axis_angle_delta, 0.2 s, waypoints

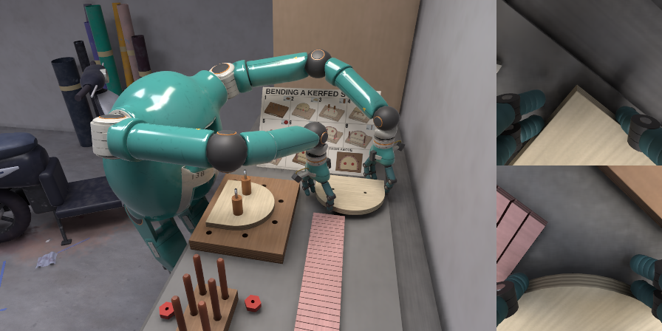R 480 139 47, 7 12 -99, -88 48 -1, 82, tips 0 -50 145, 12 49 146, -12 50 146. L 612 310 47, 4 4 -100, 82 -57 1, 57, tips 0 38 146, 12 -35 147, -12 -36 147. Base. Camera 827 -697 739, -50 68 -53, 82 56 -6

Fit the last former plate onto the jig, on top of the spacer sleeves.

right position: 0.8 1.1 0.1; rotation: 0.46 -0.32 0.83 0.8; gripper: 8.2; thumb: 0.0 0.0 0.0; index: 0.0 0.0 0.0; middle: 0.0 -0.2 0.0
left position: -0.9 -1.2 -0.1; rotation: -0.42 0.73 -0.54 0.6; gripper: 4.6; thumb: 0.0 -1.0 -0.1; index: 0.0 0.7 0.0; middle: 0.0 0.7 0.0
base: -0.1 0.0 0.0
